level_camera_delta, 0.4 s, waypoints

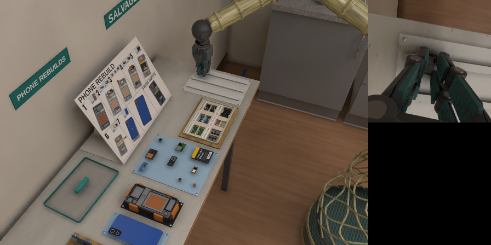R 89 1027 1382, 7 99 14, 86 1 -51, 15. Base. Camera 1904, 0 70 71, 100 0 0

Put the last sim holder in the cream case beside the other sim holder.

R501489495500500500496 B500500500
